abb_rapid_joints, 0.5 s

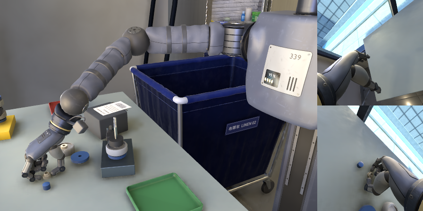R joints 90 36 -114 69 69 -39 49, 709 -250 -4, 0 0 -100, 100 2 0, 12, tips 17 28 107, 18 66 108, 6 43 74, -10 40 66, -21 39 60. L joints 41 64 -6 122 67 -103 31, 466 362 229, 0 0 -100, -100 0 0, 96, tips 15 12 123, 21 -106 124, 4 -106 125, -13 -107 122, -28 -104 102. Torso joints 632. Base. Camera 764 430 465, -48 -79 -39, -85 52 -1
T_ROB_R: MoveAbsJ [90.2,35.5,-114.1,69.2,69.4,-38.8,49.4], vmax, fine, tool0;
T_ROB_R: g_MoveTo 12.0;
T_ROB_R: Set_thumb [17.2,27.7,106.7];
T_ROB_R: Set_index [17.6,66.1,107.8];
T_ROB_R: Set_middle [6.2,43.3,74.4];
T_ROB_R: Set_ring [-10.0,40.0,66.4];
T_ROB_R: Set_little [-21.0,38.8,59.9];
T_ROB_L: MoveAbsJ [41.2,63.7,-5.7,121.6,66.8,-102.6,31.4], vmax, fine, tool0;
T_ROB_L: g_MoveTo 96.0;
T_ROB_L: Set_thumb [15.0,12.0,123.1];
T_ROB_L: Set_index [21.1,-105.7,124.2];
T_ROB_L: Set_middle [4.0,-106.2,125.3];
T_ROB_L: Set_ring [-12.6,-106.9,121.5];
T_ROB_L: Set_little [-28.2,-104.4,102.2];
Set_torso [632.4];
Set_base [0.0,0.0,0.0];

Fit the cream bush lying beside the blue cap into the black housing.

T_ROB_R: MoveAbsJ [90.2,35.6,-114.1,69.3,69.5,-38.8,49.3], vmax, fine, tool0;
T_ROB_R: g_MoveTo 6.3;
T_ROB_R: Set_thumb [17.2,30.9,105.8];
T_ROB_R: Set_index [17.7,61.1,107.8];
T_ROB_R: Set_middle [6.2,43.3,74.5];
T_ROB_R: Set_ring [-10.0,40.0,66.5];
T_ROB_R: Set_little [-21.4,38.8,60.3];
